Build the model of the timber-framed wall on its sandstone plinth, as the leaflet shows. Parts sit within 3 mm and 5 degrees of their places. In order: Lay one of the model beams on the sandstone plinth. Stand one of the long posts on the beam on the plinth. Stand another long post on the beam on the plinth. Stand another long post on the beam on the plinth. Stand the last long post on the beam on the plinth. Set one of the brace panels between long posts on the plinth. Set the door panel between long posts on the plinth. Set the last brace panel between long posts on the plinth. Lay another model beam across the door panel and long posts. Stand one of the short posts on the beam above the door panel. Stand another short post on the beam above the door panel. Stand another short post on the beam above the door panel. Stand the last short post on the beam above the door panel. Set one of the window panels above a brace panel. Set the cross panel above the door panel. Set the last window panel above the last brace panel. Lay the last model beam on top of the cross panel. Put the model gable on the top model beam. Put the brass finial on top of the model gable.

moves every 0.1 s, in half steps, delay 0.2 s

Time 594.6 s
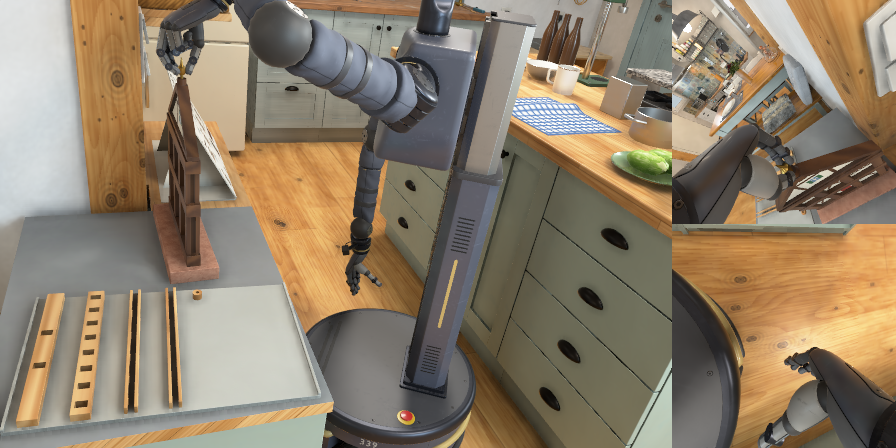C529 R558783656559574469440567544096t515488623i521606624m504606625r487607622l472604602e549652668 L432580535501600491593502537008t515465624i523444625m506441625r490457556l478458551e483547473

L502502501
L502504501
L500504500
hold
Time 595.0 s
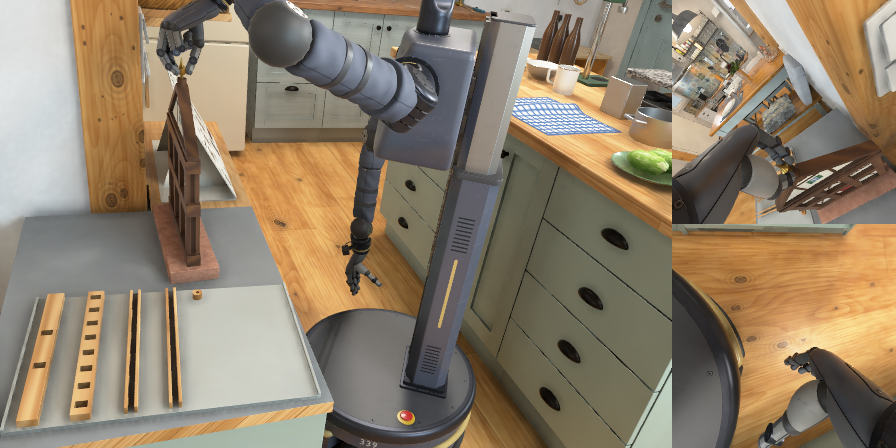C529 R558783656559574469440567544096t515488623i521606624m504606625r487607622l472604602e549652668 L433580535501600491593502537008t514465624i524444625m506440625r490457556l478458551e483547473

hold
hold
L500502500
L500506500
L500508500
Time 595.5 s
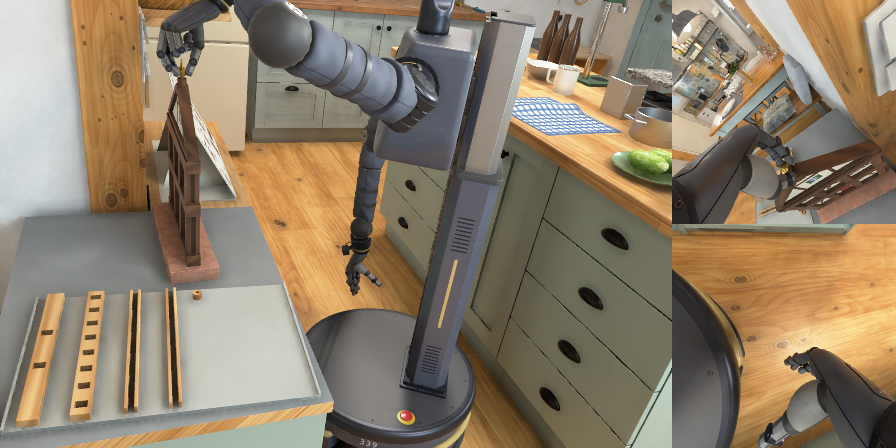C529 R558783656559574469440567544096t515488623i521606624m504606625r487607622l472604602e549652668 L433581535501600491593502537008t514465624i524444625m506440625r490457556l478458551e483547473

L500508500
hold
hold
Lt500494498m500505498
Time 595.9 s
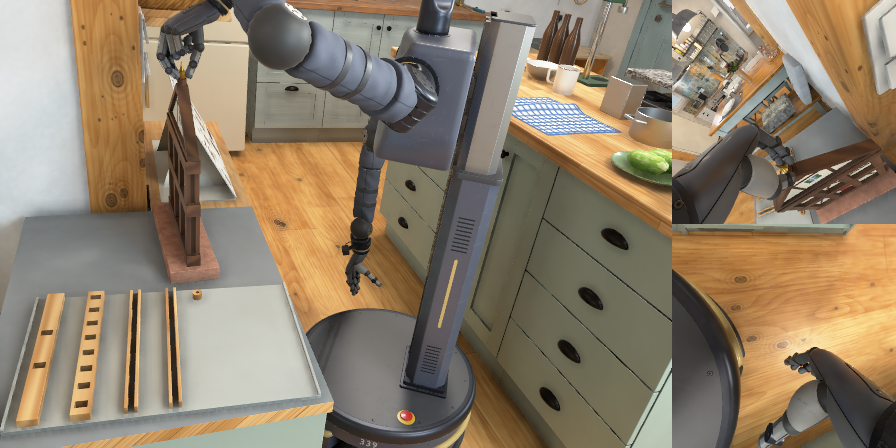C529 R558783656559574469440567544096t515488623i521606624m504606625r487607622l472604602e549652668 L433582535501600491593502537008t514465624i524444625m506440625r490457556l478458551e483547473

L500500500t500498499m500502499
Lt500501500i500499500m500499500
Lt500502500i500497500m500498500
Lt500503500i500496500m500497500
Lt500504500i500495500m500496500
Lt500507500i500491500m500492500r500500503l500501501
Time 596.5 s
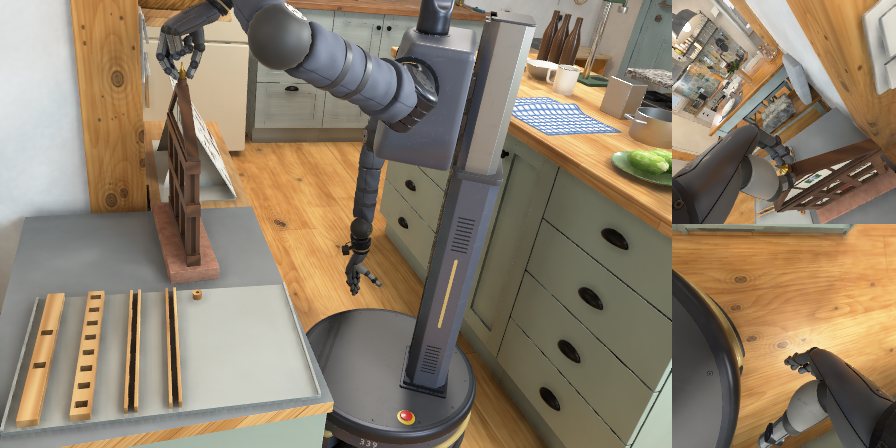C529 R558783656559574469440567544096t515488623i521606624m504606625r487607622l472604602e549652668 L433582535501600491593502537012t514467624i524442625m506439625r490457556l478458551e483547473

Lm500495500r500501504l501502505
Lt501504500r500502507l500501504
L500494500r500501504l500501503
L500478500r499499503l500500502
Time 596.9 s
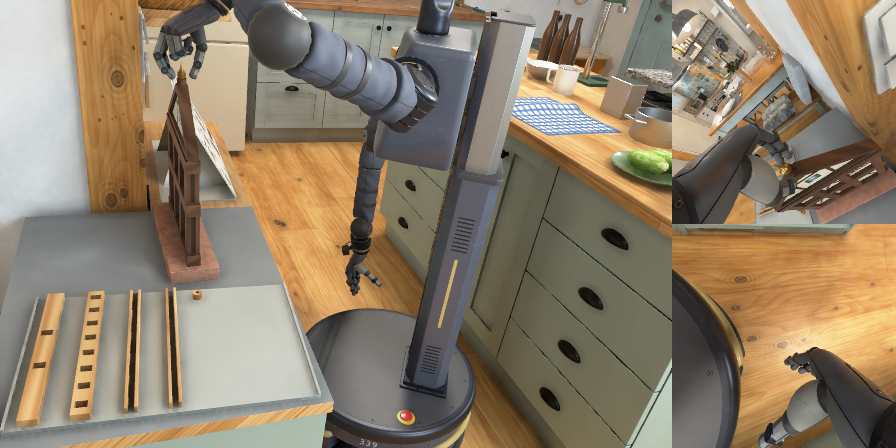C529 R558783656559574469440567544096t515488623i521606624m504606625r487607622l472604602e549652668 L433582535501600491593502537026t514474624i524433625m506432625r490458559l478460554e483547473

L500458500r500500502e508476507
L503436499r500500502l501500502e520456510
L507428488e526456503
L515446465r500501501l500500502e539470482
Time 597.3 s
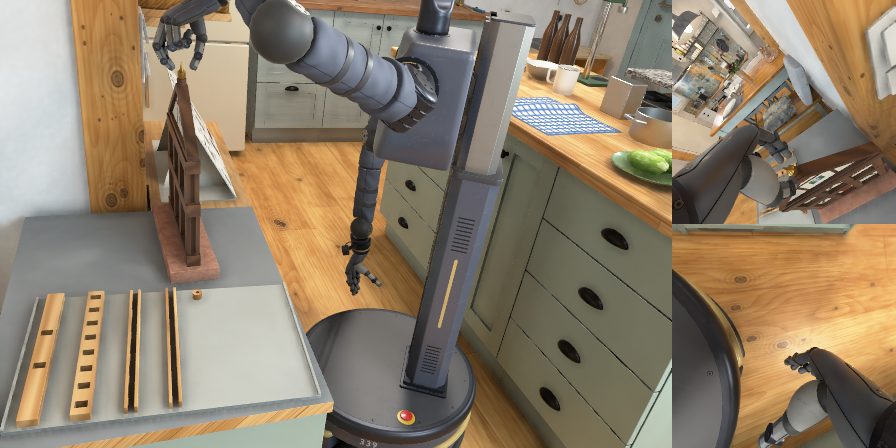C529 R558783656559574469440567544096t515488623i521606624m504606625r487607622l472604602e549652668 L432576535501600491593502537028t515475624i524432625m506432625r490459564l478460557e483545474

L522472440r500501501e545496459
L531490416r500501501l500500501e548526439
L537500401e553546428
L540502398
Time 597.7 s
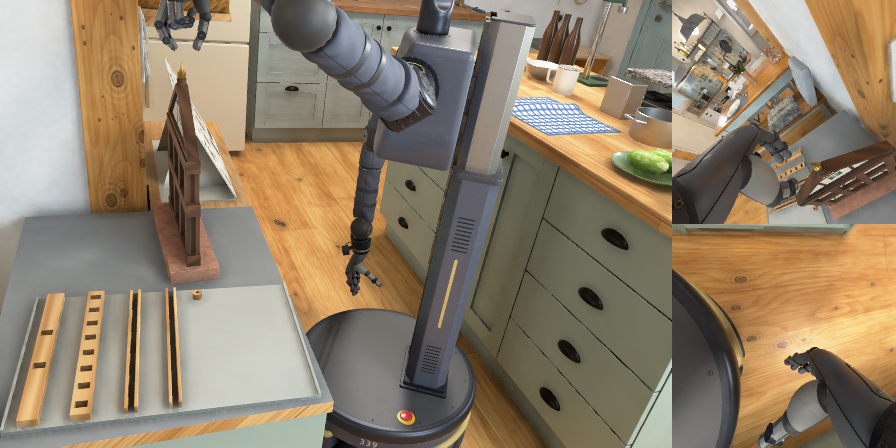C529 R558783656559574469440567544096t515488623i521606624m504606625r487607622l472604602e549652668 L436566526501600491593502537028t515475624i524432625m506432625r490460565l478460559e491539470

L541502402
L536502409
L530502419
L524502441
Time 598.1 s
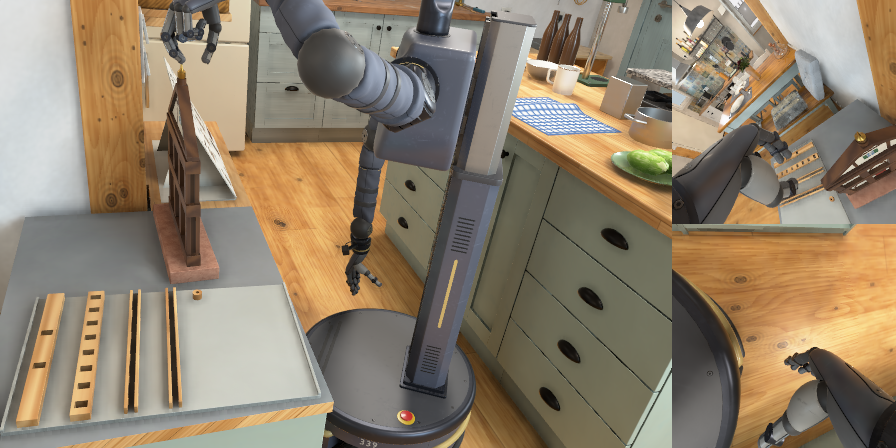C529 R558783656559574469440567544096t515488623i521606624m504606625r487607622l472604602e549652668 L445567504501600492593502537028t515475624i524432625m506432625r490460566l478461559e502551455

L516502463
L506500483
hold
hold
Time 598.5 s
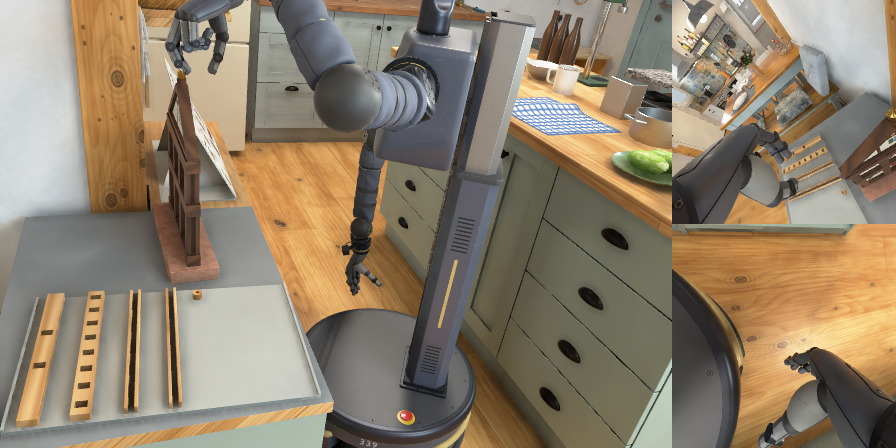C529 R558783656559574469440567544096t515488623i521606624m504606625r487607622l472604602e549652668 L449567493501600492593502537028t515475624i524432625m506432625r490460566l478461559e509560449

hold
hold
hold
hold
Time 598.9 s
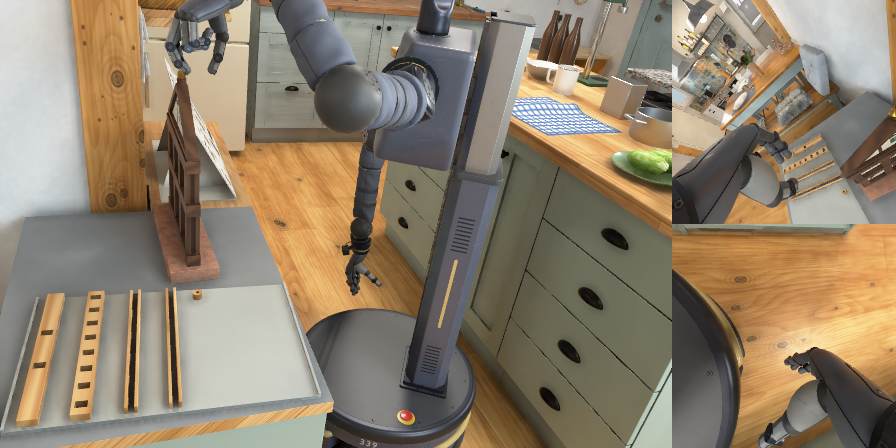C529 R558783656559574469440567544096t515488623i521606624m504606625r487607622l472604602e549652668 L449567493501600491593502537028t515475624i524432625m506432625r490460566l478461559e510561448

hold
hold
hold
hold
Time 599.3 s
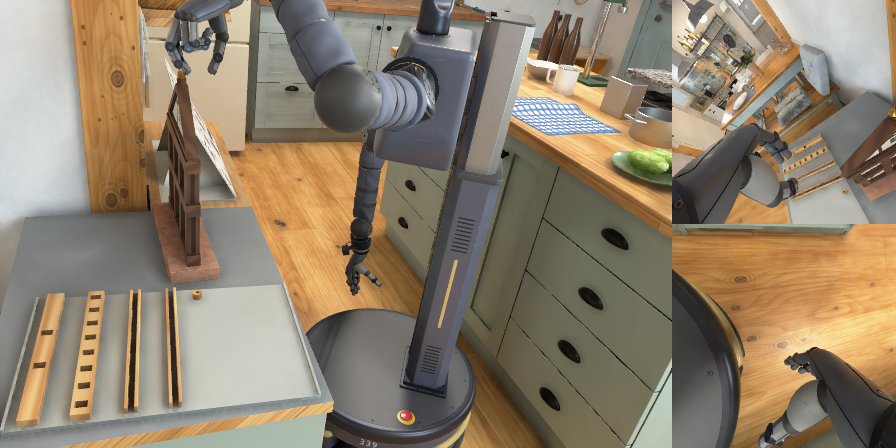C529 R558783656559574469440567544096t515488623i521606624m504606625r487607622l472604602e549652668 L449567493501600491593502537028t515475624i524432625m506432625r490460566l478461559e509561449

hold
hold
hold
hold
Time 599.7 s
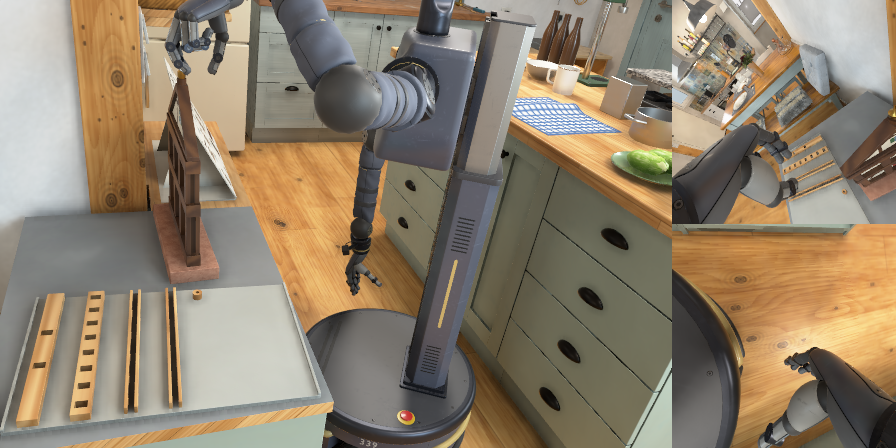C529 R558783656559574469440567544096t515488623i521606624m504606625r487607622l472604602e549652668 L449567493501600491593502537028t515475624i524432625m506432625r490460566l478461559e509561449

done
